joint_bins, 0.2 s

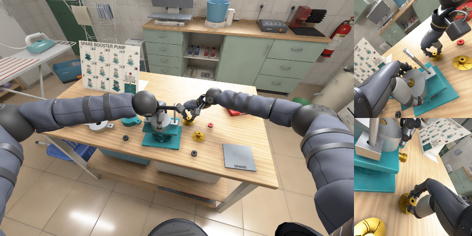R joints 74 37 -92 79 81 -39 -3, 626 -126 26, 0 0 -100, 69 72 0, 14, tips 14 29 124, 24 58 126, 6 58 125, -10 43 56, -22 41 51. L joints 84 26 -93 108 47 -74 75, 536 13 123, 0 0 -100, -97 23 0, 83, tips 15 0 124, 21 -97 126, 3 -98 125, -13 -94 121, -28 -93 107. Torso joints 756. Base. Head -6 48. Camera 129 -9 586, 67 -7 -74, -11 -99 0

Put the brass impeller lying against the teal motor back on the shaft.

128 128 128 128 128 128 128 0 128 128 128 128 128 128 128 128 128 128 128 128 128 128 128 128 128 128 128 128 128 128 229 128 134 128 128 124 128 128 125 128 128 125 128 128 127 128 128 128 128 128 128 128
